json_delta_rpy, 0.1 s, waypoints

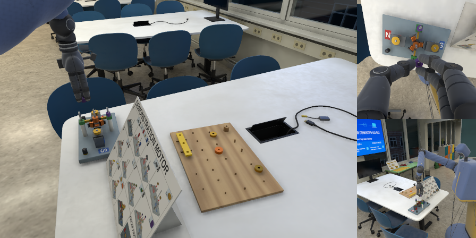R 635 30 210, -2 -5 -100, -54 -84 5, 1, tips 0 -13 176, 15 13 178, -15 9 177. Base. Camera 123 -710 650, 71 43 -56, 51 -86 -1

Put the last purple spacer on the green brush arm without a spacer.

{"arm": {"position": {"x": -19.1, "y": 22.0, "z": -24.0}, "rotation": {"roll": 0.0, "pitch": 0.0, "yaw": 0.1}, "grip": 0.00, "thumb": {"thumb_x": 0.0, "thumb_y": 7.2, "thumb_z": -3.0}, "index": {"index_x": 0.0, "index_y": -9.7, "index_z": -3.7}, "middle": {"middle_x": 0.0, "middle_y": -1.4, "middle_z": -0.4}}, "base": {"forward": 0.3, "left": 0.1, "turn_left": 0.1}}
